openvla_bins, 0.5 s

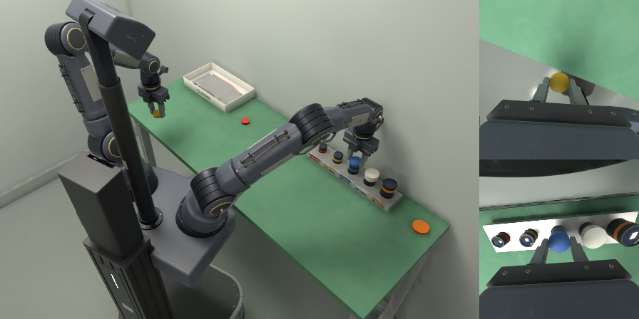R 410 3 1470, 2 69 72, 66 53 -53, 43. L -317 -182 1610, 2 69 72, 86 36 -37, 38. Base. Camera 2002, -2 -70 -72

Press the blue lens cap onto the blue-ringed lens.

128 133 133 128 128 128 76 128 128 128 128 128 128 66 128 128 128
